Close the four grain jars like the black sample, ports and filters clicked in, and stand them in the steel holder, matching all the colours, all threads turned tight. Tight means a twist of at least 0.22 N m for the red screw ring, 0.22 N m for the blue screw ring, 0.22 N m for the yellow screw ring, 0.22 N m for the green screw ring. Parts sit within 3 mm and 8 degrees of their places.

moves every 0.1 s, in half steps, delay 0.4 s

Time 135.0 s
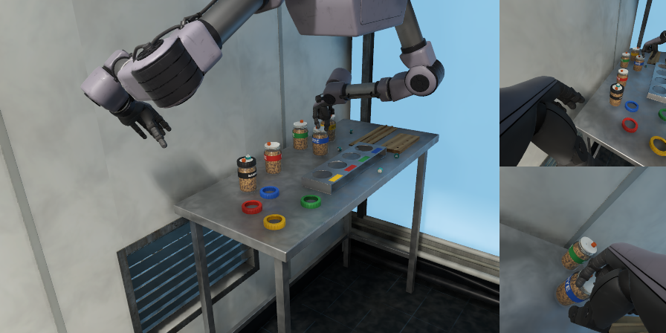C523 R564633661510599505466498594016t515525624i522568625m505543574r489540566l473538559e625571579 L438589523549587508516500401096t515512623i526395624m505394625r484394622l460398603e465531433

R519582518
R512580507
R507560502
R504542502
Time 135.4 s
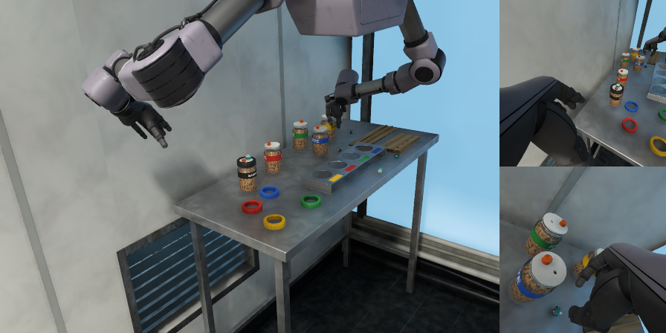C523 R578641677512599506470497595016t515525624i522568625m505543574r489540566l473538559e628568591 L438589524549587508516500401096t515512623i526395624m505394625r484394622l460398603e465531433

R503522503
R501510501
hold
hold
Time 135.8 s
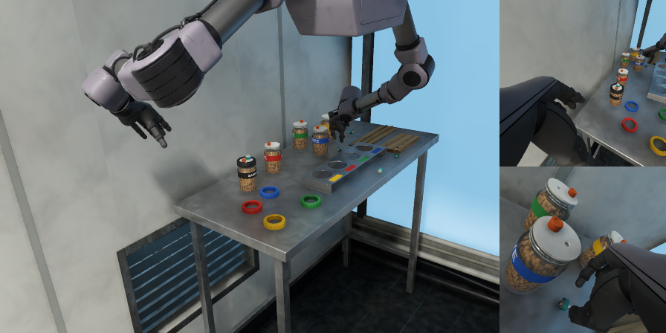C523 R580655678512599507470497595016t515525624i522568625m505543574r489540566l473538559e621571591 L438589523549587508516500401096t515512623i526395624m505394625r484394622l460398603e465531433

hold
R500504500
R501510499
R503516500500498500500
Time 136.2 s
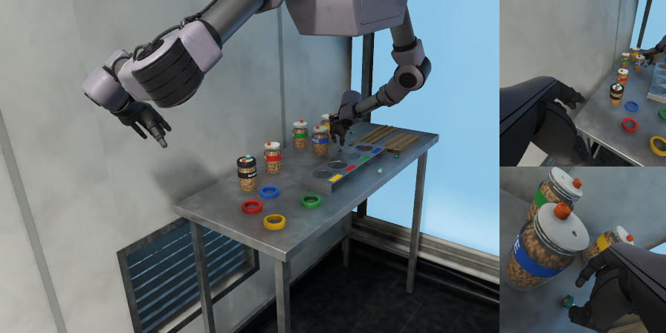C523 R580657679512599507470497595016t515525624i522568625m505543574r489540566l473538559e620572592 L438589524549587508516500401096t515512623i526395624m505394625r484394622l460398603e465531433

R503520500
R504520502
R501520501
R501518501
R501516501t500501500i500499500
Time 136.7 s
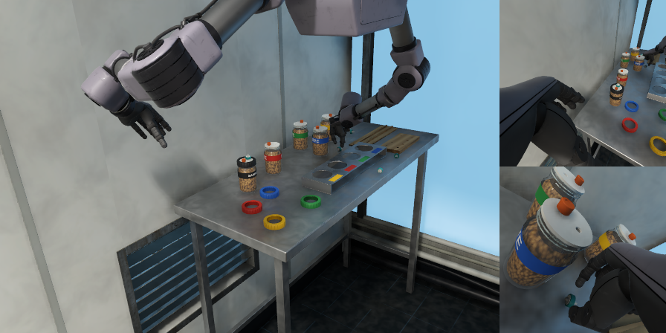C523 R581660679512599507469497595016t515525624i522568625m505543574r489540566l473538559e618572592 L438589524549587508516500401096t515512623i526395624m505394625r484394622l460398603e465531433

Rt500505500i499496500
R501502501500498500500
Ri499495500
Rt500503500i499495500
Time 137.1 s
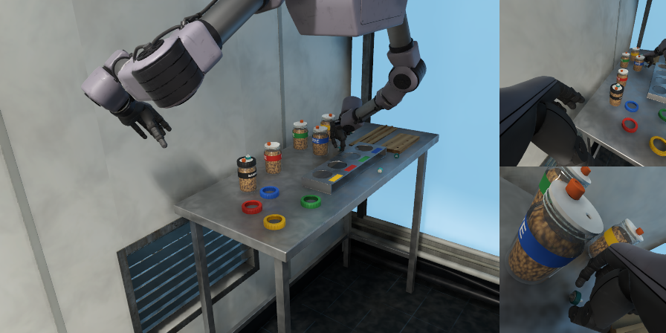C523 R581664679512599507469497595016t515525624i522568625m505543574r489540566l473538559e616573593 L438589524549587508516500401096t515512623i526395624m505394625r484394622l460398603e465531433

Rt500503500i499495500
Ri499495500
Rt501501500i500497499
Rt501506498i499493497m500500498r500500498l500500499
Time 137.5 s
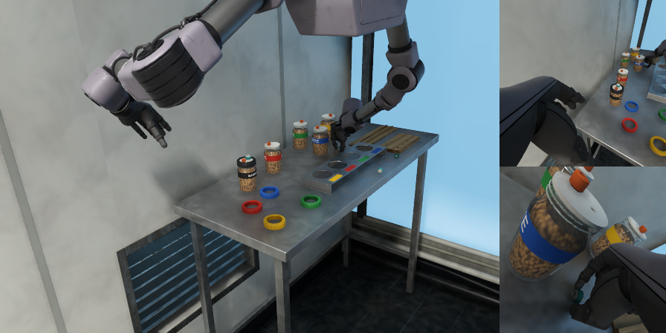C523 R581665679512599507468497595009t515530624i522563626m505543574r489540566l473538559e616573593 L438589524549587508516500401096t515512623i526395624m505394625r484394622l460398603e465531433

Rt501510497i499490496m500500497r500500497l500500497
Rt501511497m500500497
R500498500t502511497i499490497m500500497r500500497
R501480501497500503500m500500497r500500497l500500498
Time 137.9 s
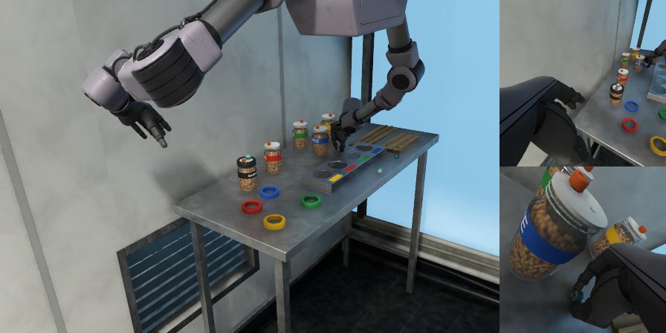C523 R581665679512599507469497595007t515530624i522561626m505543574r489540566l473538559e616573593 L438589524549587508516500401096t515512623i526395624m505394625r484394622l460398603e465531433

R503458503496500507500m500500497l500500498
R506430503491500517500m500500497r500500497l500500498
R504412502484500526500m500500497l500500498
R501400499479500533500
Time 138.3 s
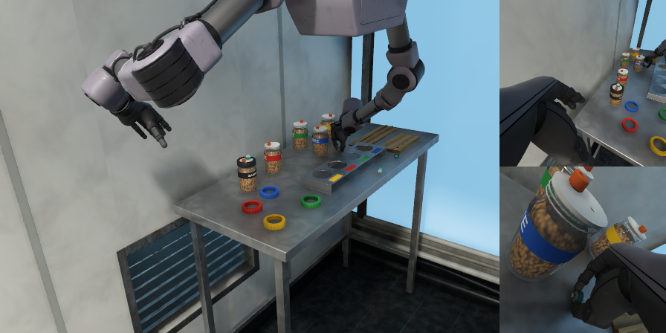C523 R581664679512599507469497595005t514531624i522560625m505544570r489540562l473538557e617573593 L438589523549587508516500401096t515512623i526395624m505394625r484394622l460398603e465531433

R495398491478500537500m500500497r500501498l500501498
R483422470478498537500
R468452451478498537500
R450478429475500543500m500501498r500501499l500501499
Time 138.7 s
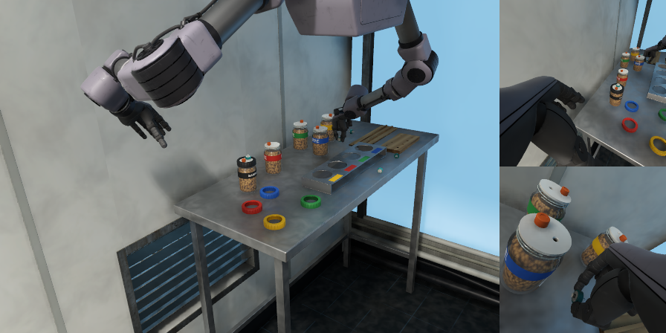C523 R582648679497600498469501595005t514531624i522560625m505544566r489540559l473538554e635563597 L438589523549587508516500401096t515512623i526395624m505394625r484394622l460398603e465531433

R438494416472500549500
R432504407469500551500
R431508411470500550500r500501499l500501499
R427508426472500549500
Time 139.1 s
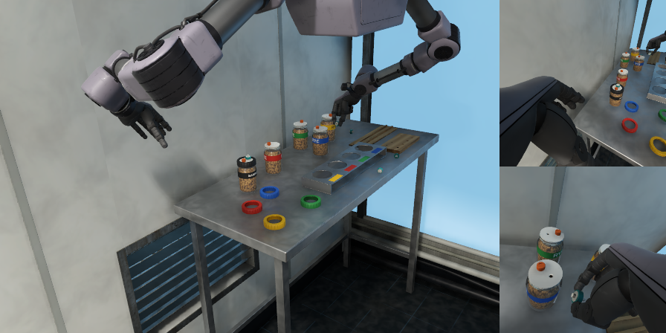C523 R576634671471594483467507594005t514531624i522560625m505544564r488541557l473539552e647551601 L438589524549587508516500401096t515512623i526395624m505394625r484394622l460398603e465531433

R420508438473500547500
R404508453473500547500
R392508467472498546500
R386506478473498544500
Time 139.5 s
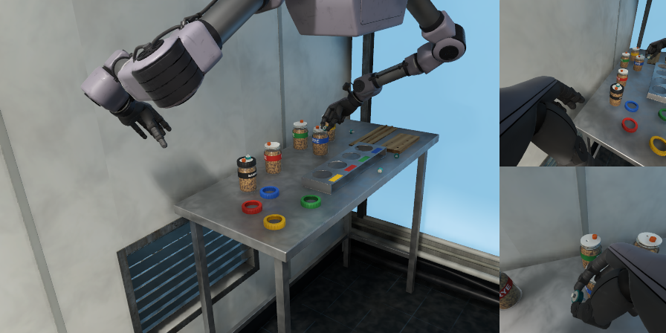C523 R560634652440572465463514592006t514531624i522560625m505545562r488543556l472540551e646554595 L438589523549587508516500401096t515512623i526395624m505394625r484394622l460398603e465531433

R386506481475498543500
R397508481479498536500
R414508485485500528500
R438510490490500518500
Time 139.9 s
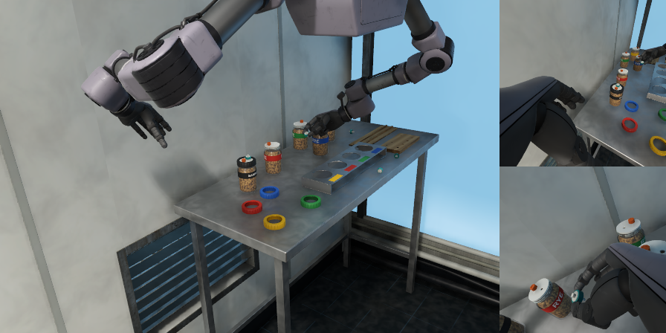C523 R539634642421540454457519589006t514531624i522560625m505545562r488543556l472540551e631565596 L438589524549587508516500401096t515512623i526395624m505394625r484394622l460398603e465531433

R459512492493500510500
R477510496
hold
R499502499500500500500
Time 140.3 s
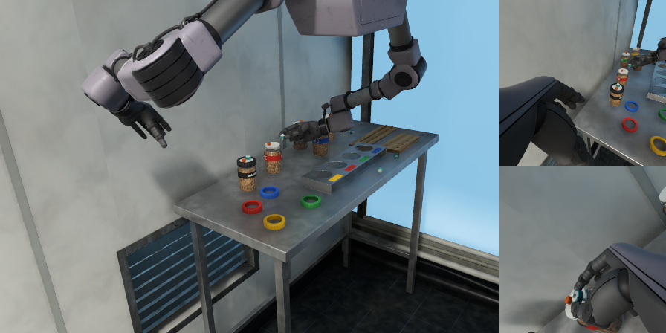C523 R519635638415513450453519586006t514531624i522560625m505545562r488543556l472540551e613573596 L438589524549587508516500401096t515512623i526395624m505394625r484394622l460398603e465531433

hold
hold
hold
R501500501500498500500
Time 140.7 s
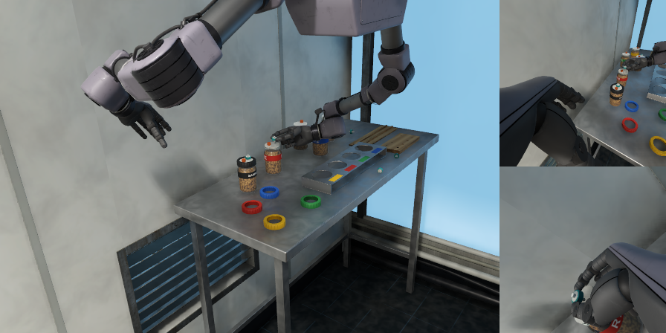C523 R515636638414510449452520585006t514531624i522560625m505545562r488543556l472540551e609575596 L438589524549587508516500401096t515512623i526395624m505394625r484394622l460398603e465531433

R500504503496494498500
R498508504493490496500
R497508503493492496500
R500508500
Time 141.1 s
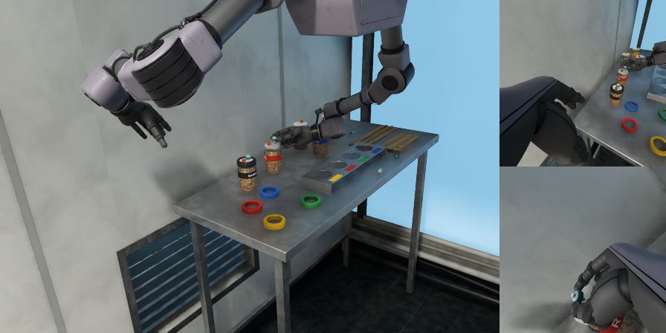C523 R515636637414509449452520585006t514531624i522560625m505545562r488543556l472540551e609575596 L438589523549587508516500401096t515512623i526395624m505394625r484394622l460398603e465531433

R501508499t504511497
R500508500
R500506500
hold
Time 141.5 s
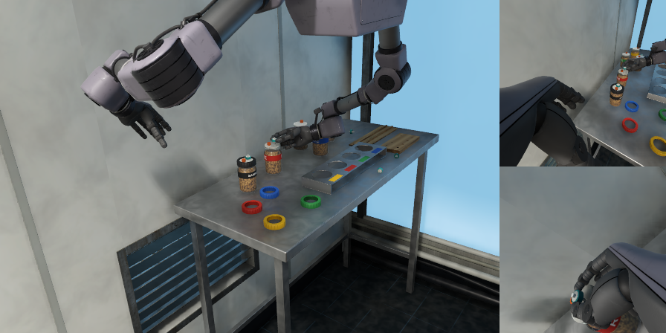C523 R515638638417509445448525582006t514531624i522560625m505545562r488543556l472540551e607575598 L438589524549587508516500401096t515512623i526395624m505394625r484394622l460398603e465531433

hold
hold
Rt501508498i499491497
Rt501503499i500497499
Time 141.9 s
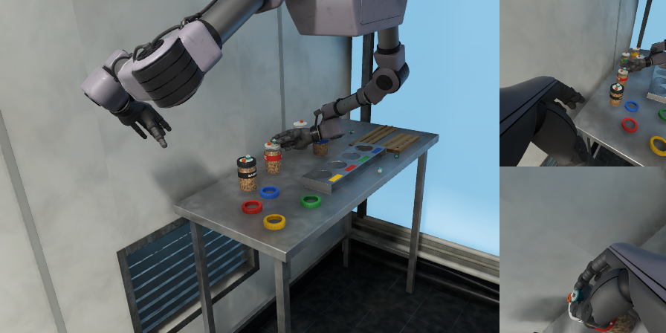C523 R515639638417509445448524582006t516531624i522560626m505545562r488543556l472540551e606575599 L438589524549587508516500401096t515512623i526395624m505394625r484394622l460398603e465531433

R500500500500498500500t500499500i500501500
hold
Rt500499500i500501500
Ri500501500
Rt500497500i500502500
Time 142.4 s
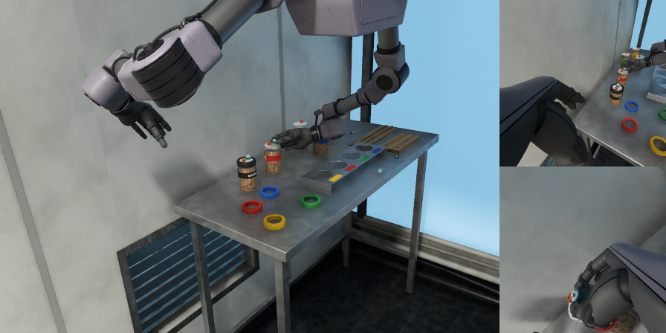C523 R515639637418509444448524582008t515530624i522561626m505545562r488543556l472540551e606575599 L438589523549587508516500401096t515512623i526395624m505394625r484394622l460398603e465531433

Ri500503500
Ri500504500m500500502r500499502l500499501
Rm500499506r500499505l500499504
R500498500m500499508r500497506l501498505
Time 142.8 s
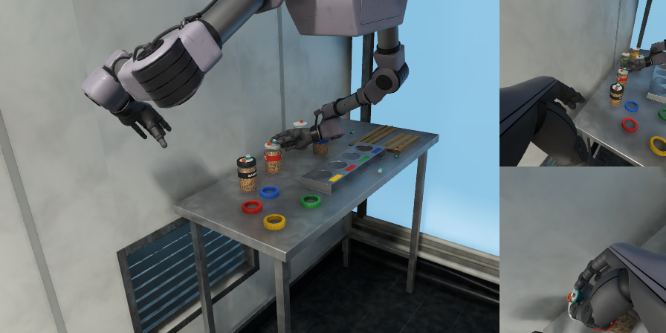C523 R515639638418509444447524581010t515529624i522563626m505545562r488543556l472540551e605575599 L438589524549587508516500401096t515512623i526395624m505394625r484394622l460398603e465531433

R500490500t500498500i500502500m500499507r500498507l501498506
R500480500m500500506r500499505l500499504
R504470499503500497500r500500504l500500503
R511462498506498492500l500500502
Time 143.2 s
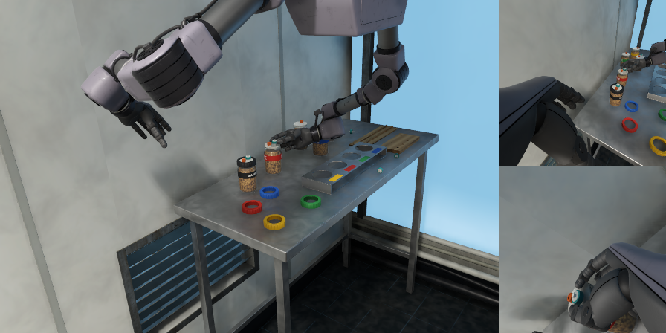C523 R515639638418509444447524581013t515527624i522566626m505544568r488541560l473539554e606575599 L438589524549587508516500401096t515512623i526395624m505394625r484394622l460398603e465531433

R537468490515496481500m500500501
R564480484524494470500
R584492476532490459500
R593502473540488452500
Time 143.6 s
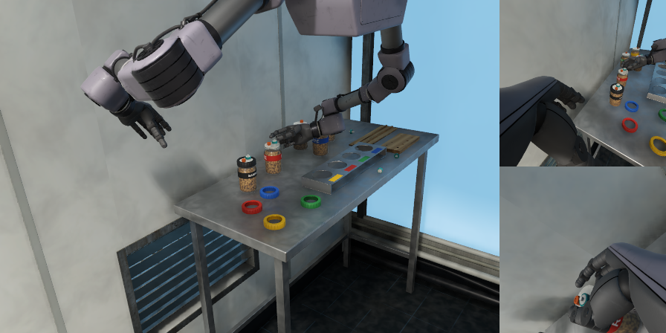C523 R516633637418513444447524582016t515525624i522568626m505544573r489540566l473538559e612574596 L438589523549587508516500401096t515512623i526395624m505394625r484394622l460398603e465531433

R587508473545488449500
R586514472548488449500
R579516473548488452500
R579520473551488452500
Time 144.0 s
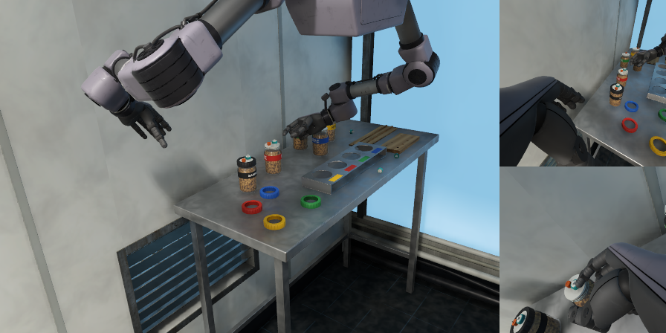C523 R532632633430546445448521583016t515525624i522568626m505543574r489540566l473537559e630567588 L438589524549587508516500401096t515512623i526395624m505394625r484394622l460398603e465531433

R576522473552488454500
R574524471552488454500
R577526468555488454500
R572526471552488456500
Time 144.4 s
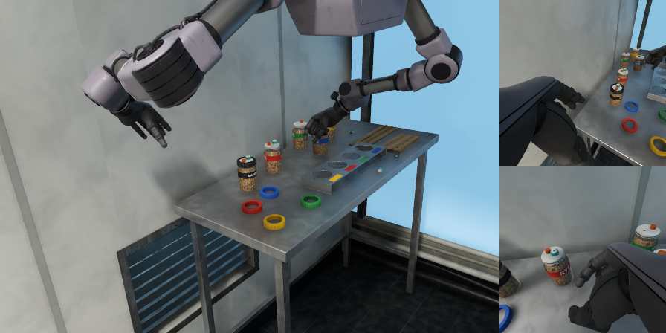C523 R551636628458584464447509584016t515525624i522568626m505543574r489540566l473537559e638563572 L438589524549587508516500401096t515512623i526395624m505394625r484394622l460398603e465531433

R563526474545490463500
R546520482533492474500
R539516486528494480500
R533514485525494482500
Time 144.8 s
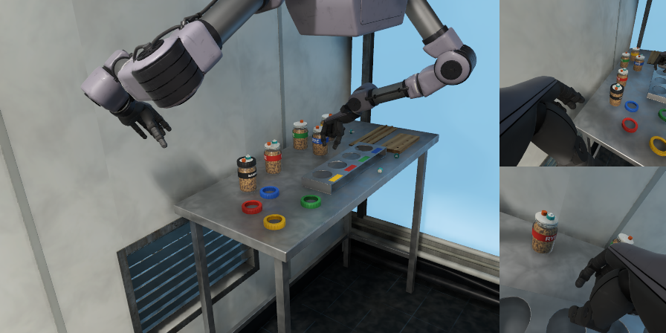C523 R568641624490600498441495580016t515525624i522568626m505543574r489540566l473537559e636559551 L438589523549587508516500401096t515512623i526395624m505394625r484394622l460398603e465531433

R532516484523494484500
R534516487526494484500
R541518486530494483500
R552522482536492480500
